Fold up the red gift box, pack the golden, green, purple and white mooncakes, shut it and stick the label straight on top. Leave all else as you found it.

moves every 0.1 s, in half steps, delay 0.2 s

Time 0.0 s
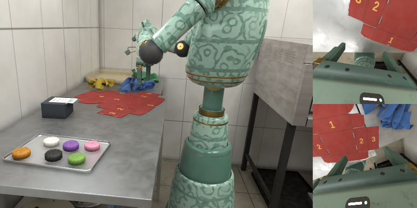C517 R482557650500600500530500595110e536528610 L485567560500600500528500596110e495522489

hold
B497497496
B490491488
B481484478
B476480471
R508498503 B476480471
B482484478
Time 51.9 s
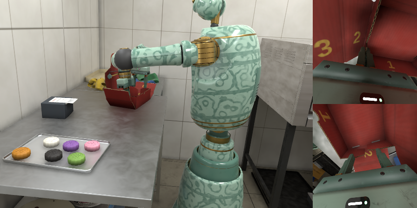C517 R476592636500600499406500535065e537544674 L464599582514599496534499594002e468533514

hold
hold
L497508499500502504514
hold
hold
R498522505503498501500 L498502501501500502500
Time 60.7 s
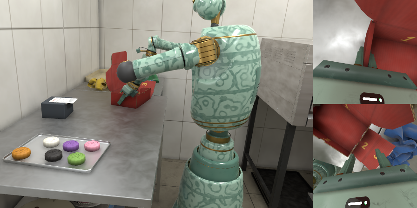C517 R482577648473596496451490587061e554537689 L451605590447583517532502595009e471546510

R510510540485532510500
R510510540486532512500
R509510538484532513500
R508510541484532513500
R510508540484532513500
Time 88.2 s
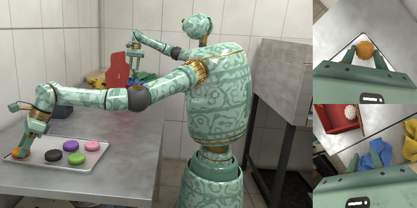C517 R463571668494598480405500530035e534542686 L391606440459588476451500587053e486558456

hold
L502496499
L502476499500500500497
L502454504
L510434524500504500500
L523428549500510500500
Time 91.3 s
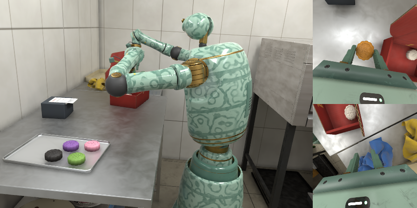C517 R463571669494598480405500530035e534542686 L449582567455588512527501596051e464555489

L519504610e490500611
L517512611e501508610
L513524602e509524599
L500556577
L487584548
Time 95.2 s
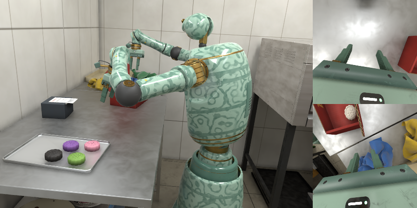C517 R463571668494598480405500530035e534542686 L444584536471595510530500595072e477556465

L477510383
L477508383
L477508388
L477508388
L476508386
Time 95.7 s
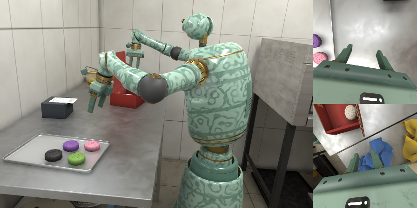C517 R463571668494598480405500530035e534542686 L438587506471595509530500596072e499546445

L478508385
L479510387
L477514388
L478518394
L481520413
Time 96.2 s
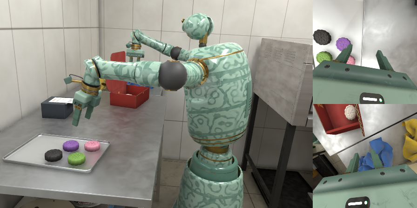C517 R463571668494598480405500530035e534542686 L431590473471595509530500595072e513534440

L488518438
L496512471
L500504491
hold
hold
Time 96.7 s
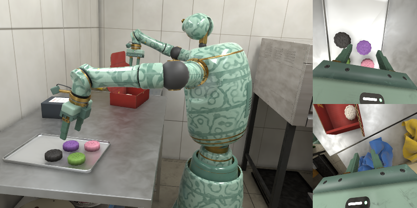C517 R463571668494598480405500530035e534542686 L427594457471595509530500595072e514533440

hold
hold
hold
L501498502
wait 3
L501512502
L502526504500500500497
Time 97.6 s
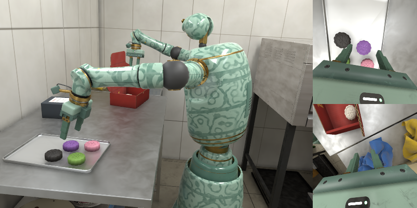C517 R463571668494598480405500530035e534542686 L427594457471595509530500595072e514533440

L502542504
L503550501500500500497
L502544499
L500532500
L500516500
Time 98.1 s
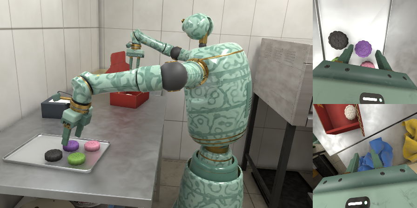C517 R463571668494598480405500530035e534542686 L427602458471595509530500595066e513535440

L502506499
L502500499
L503498501498500501497
hold
L500498500
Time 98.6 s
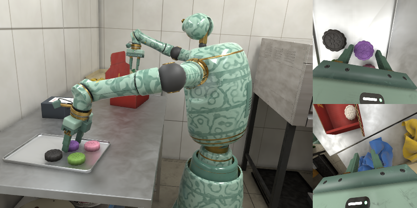C517 R463571668494598480405500530035e534542686 L427607458471595509530500595066e512535440

hold
L500500500502500499497
hold
L502498499500500500497
hold
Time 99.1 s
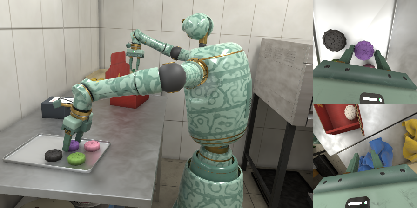C517 R463571668494598480405500530035e534542686 L427607458471595509530500595060e512535440

L502498499500500500497
hold
L500500500500500500497
hold
hold
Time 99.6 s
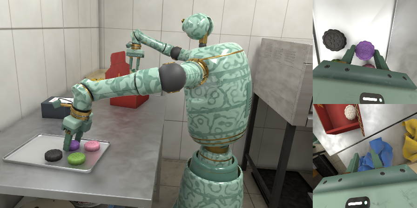C517 R463571668494598480405500530035e534542686 L427606458471595509530500595055e512535440

L500498500501500502497
hold
hold
hold
L503478501500500500497e505504497
L503454505
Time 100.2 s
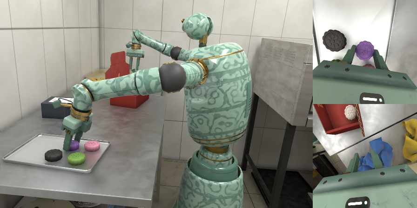C517 R463571668494598480405500530035e534542686 L427606458470595509530500595052e513535440

L508434523
L513428547
L522444577
L529470595
L532484605
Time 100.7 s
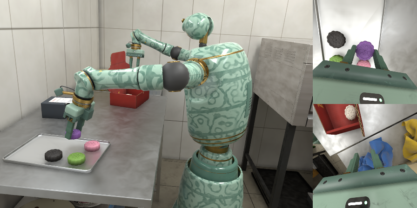C517 R463571668494598480405500530035e534542686 L428595462470595509530500595051e515534440

L531486608
L532488609
L531488608
L531488608
L531488606
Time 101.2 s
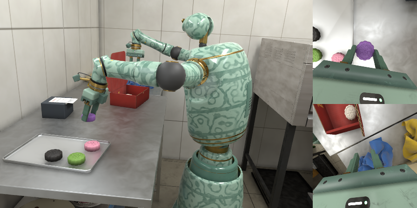C517 R463571668494598480405500530035e534542686 L436589489470595509529501596051e511535441

L533488607
L533488607e416572555
L531488606e412558569
L531488608
L531488606499500498500
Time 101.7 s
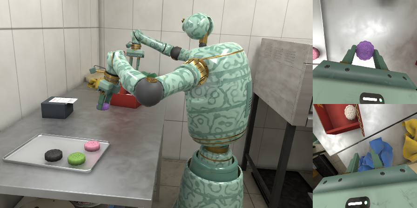C517 R463571668494598480405500530035e534542686 L445586516470595509530500596051e494551449

L532486605
L533486607
L533488607
L531492606
L531494606e454486607
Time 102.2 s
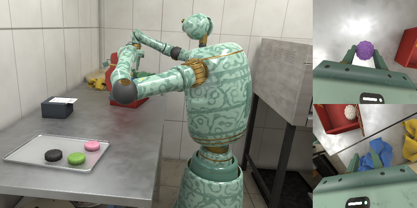C517 R463571669494598480405500530035e534542686 L453583545471595508530501595051e472556472

L531496606e464490609
L531498608e472488611
L531500608e481488611
L531502606e489492609
L531502608e499496611
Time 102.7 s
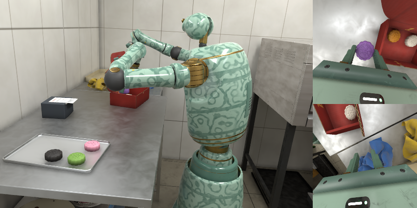C517 R463571668494598480405500530035e534542686 L461582573471595508530501595051e460551501

L531504608e507498609
L530502609e517500606
L529506607e524506602
L528512605e531516599
L529526598e536530590
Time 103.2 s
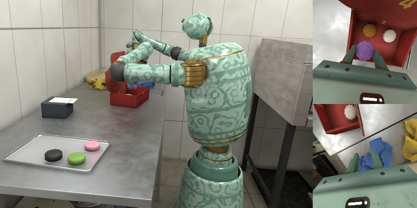C517 R463571669494598480405500530035e534542686 L469583601471595508530502595051e461549530

L520556573e533556564
L512584541e526578529
L504592516e521584505
L502580504
L501558497
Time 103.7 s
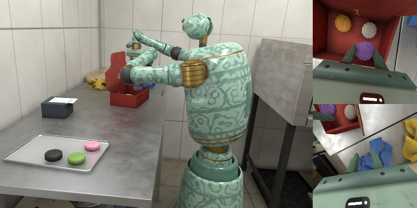C517 R463571669494598480405500530035e534542686 L474591621471595508530502595051e469558550

L501538497503500501515
L499518498
hold
hold
hold
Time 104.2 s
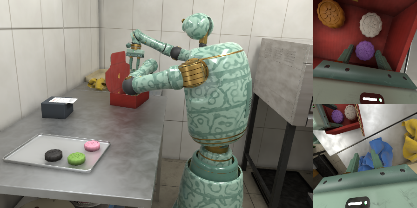C517 R463571669494598480405500530035e534542686 L475607623470595509530500595066e472570549

hold
L502480499
L505454497
L511422494
L510406486498500501503e483424502
L504410460e474422475
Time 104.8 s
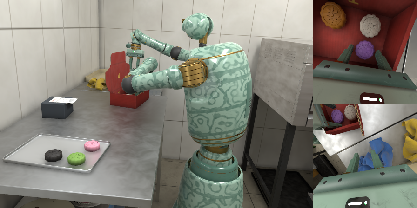C517 R463571669494598480405500530035e534542686 L475603622471595509530500595066e471566549

L493430431e464420440
L482460405499500498500
L478480392
L478492389
L476494389499500498503e481498386
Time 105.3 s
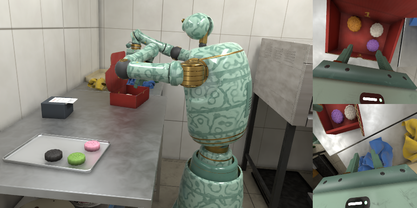C517 R463571669494598480405500530035e534542686 L474584609470595509530500595069e463547539

L477494390e490506390
L476494386e499508386
L475494387e509506383
L476496389e518508380
L477498388e528512381
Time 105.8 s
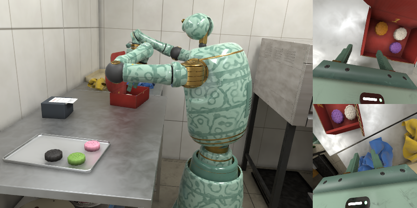C517 R463571669494598480405500530035e534542686 L468582581471595510530499595072e459547510

L478500389e538516383
L477504388e552516383
L478506385e565516383
L479506387
L479508387
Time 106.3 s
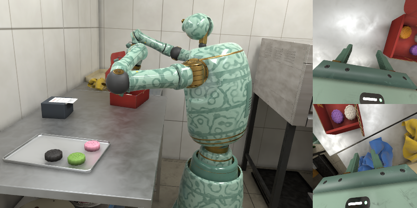C517 R463571669494598480405500530035e534542686 L462581556471595510530499595072e468551479

L478508389
L478508389
L478508389
L478508389
L478506389
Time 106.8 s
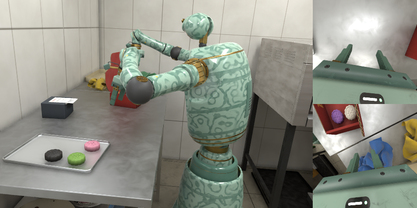C517 R463571668494598480405500530035e534542686 L456584524471595509530500595072e491549451

L479506391
L479506391
L480506389e573472484
L478506389e560484489
L479508391e545494492
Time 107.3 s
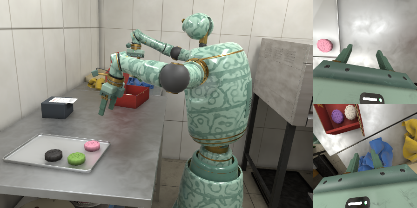C517 R463571669494598480405500530035e534542686 L450586495471595509530500595072e517534439

L479508391
L480508389
L480508393
L478508394
L480512393e499514498
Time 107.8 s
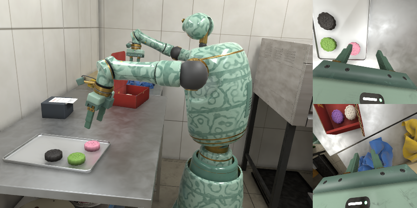C517 R463571668494598480405500530035e534542686 L444588466471595510530500595072e528532437

L483518398498500501500e495518498
L489520418e493516499
L493518443
L497510472
L500504491
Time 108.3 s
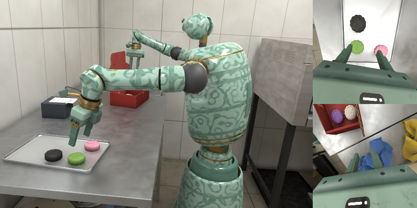C517 R463571668494598480405500530035e534542686 L439592440471595509530500595072e528535437

hold
hold
L500500500500506500500
L499500498500514500500
L499502498500524500500
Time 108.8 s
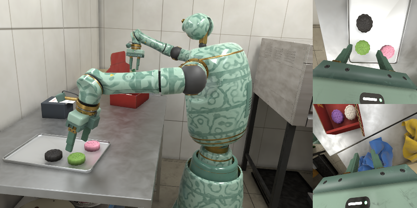C517 R463571669494598480405500530035e534542686 L439594436471595509531500595072e527535437

L502504499500530500500
L503504496501534502500
L503508496500534500497
L501528497500524500500
L502548499500514500497
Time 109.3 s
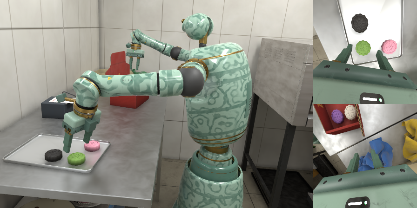C517 R463571668494598480405500530035e534542686 L439595435474595516553500585071e526537437

L502552499500506500500
L502544499
L502526499
hold
hold
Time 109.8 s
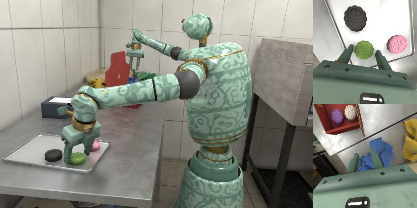C517 R463571668494598480405500530035e534542686 L439606435476595519561500579066e523539437

L500498500500500500497
L500498500
L500498500500500500497
hold
L502498499500500500497
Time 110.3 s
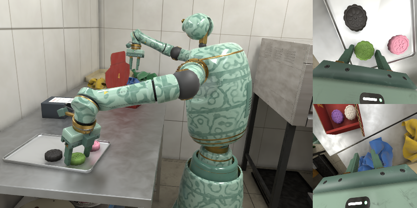C517 R463571668494598480405500530035e534542686 L439606435476595519561500579063e523539437

hold
L502500499500500500497
hold
L501500502500500500497
hold
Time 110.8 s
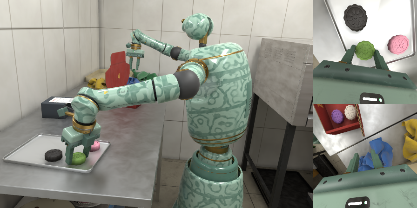C517 R463571668494598480405500530035e534542686 L439606435476595519561500579054e523539437

hold
L500498500500500500497
hold
hold
hold
L502476499500500500497
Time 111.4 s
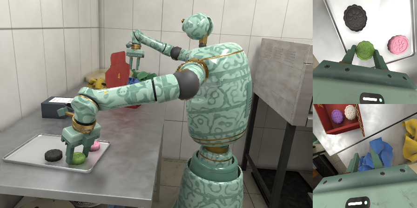C517 R463571668494598480405500530035e534542686 L439606435476595518561500579051e523539437

L502452504
L505432527500498500500
L511428555500496500500e523488497
L517446584500494500500e526488498
L518472603501492502500e520488499
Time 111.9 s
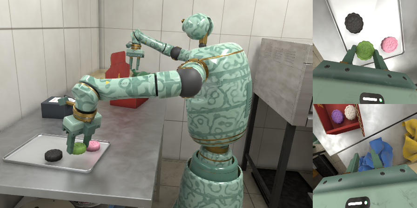C517 R463571668494598480405500530035e534542686 L439596439476595518560500580050e524538437

L520488611500492500500e513488500
L520490616500492500500e503490501
L522488615502492499500e492494502
L520488616502492499500e480500501
L520490616502492499500
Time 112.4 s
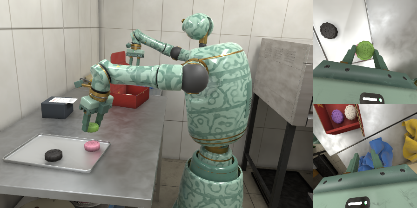C517 R463571668494598480405500530035e534542686 L444590466474595515554501584050e529534437

L520490616503490501500
L521490613502490499500
L522488615502492499500
L522488615500492500500
L521490613500492500500
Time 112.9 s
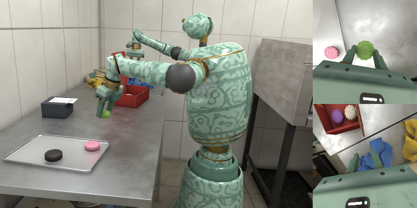C517 R463571668494598480405500530035e534542686 L450587496473595514546501589050e519535438

L521490613502490499500
L519490614502490499500
L519488614501490502500e383550586
L521488613501490502500
L521488613500492500500
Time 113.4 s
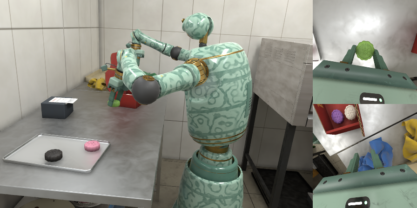C517 R463571668494598480405500530035e534542686 L455584525472595511539501592050e493548449

L520490611502492499500
L520490611502492499500
L523492612502492499500
L521496613500494500500e449484623
L519500614
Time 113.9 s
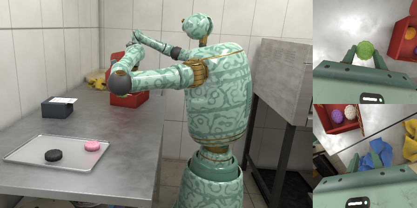C517 R463571668494598480405500530035e534542686 L459582552471595510533501594050e468550477

L519502614502498499500
L521504613e487496617
L521512613e495510615
L518526608e504522606
L513556581e510550576
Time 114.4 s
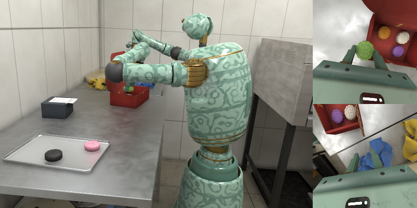C517 R463571669494598480405500530035e534542686 L465582585471595508530501595050e459546510

L508582550e513576543
L505592522e515586515
L501586506e514578497
L502562499e511556490
R502498499 L503540496503500501516e507538492
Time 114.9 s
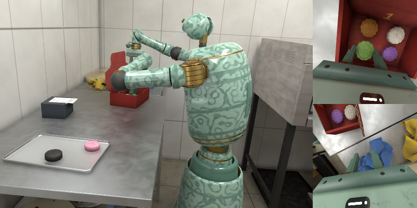C517 R463571668494598480405500530035e534542686 L467598600471595508530501595050e462559528

L501518497e504518495
L499506498500500500500e504508498
Le502502499
L502500499
hold
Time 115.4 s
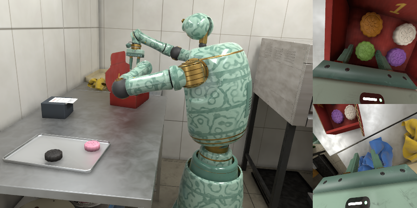C517 R463571669494598480405500530035e534542686 L467607600471595509530500595066e463568526

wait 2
L502478499
L500452500
L500420500
L498402496500504500497
L492406480499514498500e487438480
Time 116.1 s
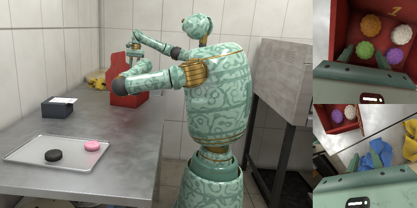C517 R463571669494598480405500530035e534542686 L467603600471595509530500595066e462564527

L484424461497524495494e491466457
L477452447498532492500e494494440
L473472440498536492497e498514431
L474486437496538493500e500524430
L474488437496538493496e504522435
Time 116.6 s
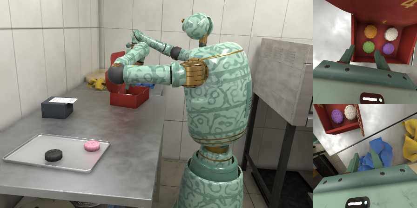C517 R463571669494598480405500530035e534542686 L465583595474596512541500591059e460551519

L474488437496538493500e506520438
L475488439498536492497
L474488441498536492500
L474488446497538495497
L474490450498538496500e511500456
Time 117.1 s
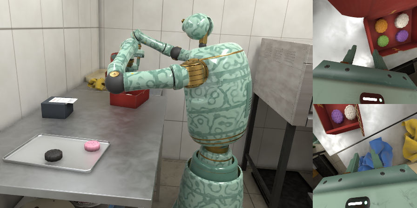C517 R463571669494598480405500530035e534542686 L457579577487598517572497569049e461557502

L475490452500538496500e511492456
L474490455500538496500e510494463
L475490457501538497495e510494468
L474492459503538496500e510488468
L472492460504538498500e509492470
